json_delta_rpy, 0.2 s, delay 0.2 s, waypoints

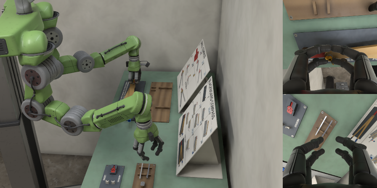R 467 -365 123, 12 7 -99, 94 31 14, 29, tips 18 -23 147, 18 22 147, -18 22 147, -18 -23 147. L 513 371 50, 0 0 -100, -37 -93 0, 0, tips 18 9 131, 18 -4 130, -18 -11 131, -18 13 131. Base. Camera 292 -1435 1035, 12 85 -51, 99 -16 -4

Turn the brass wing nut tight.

{"right": {"position": {"x": -0.2, "y": -0.5, "z": -0.8}, "rotation": {"roll": 0.1, "pitch": 0.0, "yaw": 0.4}, "thumb": {"thumb_x": 0.0, "thumb_y": 0.3, "thumb_z": -0.6}, "index": {"index_x": 0.0, "index_y": 0.5, "index_z": 0.3}, "middle": {"middle_x": 0.0, "middle_y": 0.5, "middle_z": 0.3}, "ring": {"ring_x": 0.0, "ring_y": -0.4, "ring_z": 0.3}}, "left": {"position": {"x": -12.4, "y": -10.8, "z": -0.7}, "rotation": {"roll": 0.1, "pitch": 0.1, "yaw": -54.0}, "thumb": {"thumb_x": 0.0, "thumb_y": -2.3, "thumb_z": -1.3}, "index": {"index_x": 0.0, "index_y": 2.0, "index_z": -2.0}, "middle": {"middle_x": 0.0, "middle_y": 3.0, "middle_z": -1.9}, "ring": {"ring_x": 0.0, "ring_y": -3.2, "ring_z": -2.1}}, "base": {"forward": 0.4, "left": -0.8, "turn_left": 0.1}}
